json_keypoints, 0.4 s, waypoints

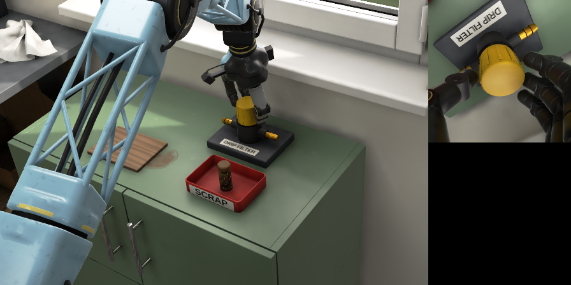R 926 244 911, 21 6 -98, 55 82 17, 57, tips 0 -41 175, 30 39 178, 0 39 178, -30 39 178. Camera -160 -536 1815, 61 51 -60, 58 -81 -9
{"arm": {"points": [900.9, 236.6, 1028.3, 904.5, 212.6, 904.6, 947.1, 275.9, 917.8], "thumb": [0.0, -41.3, 175.5], "index": [30.3, 38.8, 177.9], "middle": [0.0, 39.4, 177.9], "ring": [-30.3, 39.0, 177.8]}}

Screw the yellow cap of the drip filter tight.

{"arm": {"points": [920.6, 244.9, 1030.1, 934.7, 215.7, 908.2, 926.2, 292.6, 913.4], "thumb": [0.0, -41.8, 176.2], "middle": [0.0, 39.5, 177.8], "ring": [-30.3, 38.5, 178.0]}}
